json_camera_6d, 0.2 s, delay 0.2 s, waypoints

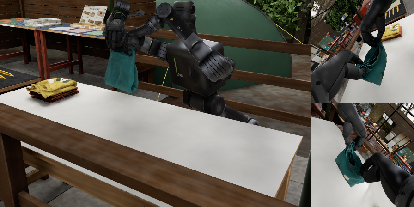R -170 -253 1447, -4 99 17, -15 16 -98, 0, tips 11 49 120, 17 58 125, 3 61 127, -12 53 122, -27 55 109. L -100 -219 1362, -22 91 35, 97 20 10, 2, tips 13 -43 122, 18 -60 125, 4 -60 125, -13 -54 122, -27 -55 109. Base. Camera 600, 1 -93 -36
{"right": {"position": [-0.170, -0.253, 1.447], "rotation": [0.988, 0.065, -0.138, -0.147, 0.159, -0.976], "gripper": 0.000, "thumb": [0.011, 0.049, 0.120], "index": [0.017, 0.058, 0.125], "middle": [0.003, 0.061, 0.127], "ring": [-0.012, 0.053, 0.122], "little": [-0.027, 0.055, 0.109]}, "left": {"position": [-0.100, -0.219, 1.362], "rotation": [-0.018, -0.364, 0.931, 0.975, 0.202, 0.098], "gripper": 0.002, "thumb": [0.013, -0.043, 0.122], "index": [0.018, -0.060, 0.125], "middle": [0.004, -0.060, 0.125], "ring": [-0.013, -0.054, 0.122], "little": [-0.027, -0.055, 0.109]}, "base": [0.000, 0.000, 0.000]}

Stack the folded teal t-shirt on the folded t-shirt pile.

{"right": {"position": [-0.172, -0.253, 1.448], "rotation": [0.988, 0.063, -0.139, -0.147, 0.157, -0.977], "gripper": 0.000, "thumb": [0.020, 0.075, 0.105], "index": [0.019, 0.038, 0.117], "middle": [0.004, 0.047, 0.120], "ring": [-0.013, 0.053, 0.122], "little": [-0.028, 0.055, 0.109]}, "left": {"position": [-0.102, -0.219, 1.364], "rotation": [-0.020, -0.362, 0.932, 0.975, 0.199, 0.098], "gripper": 0.000, "thumb": [0.020, -0.073, 0.105], "index": [0.020, -0.038, 0.116], "middle": [0.005, -0.049, 0.120], "ring": [-0.013, -0.053, 0.122], "little": [-0.027, -0.055, 0.109]}, "base": [0.002, -0.024, 0.012]}
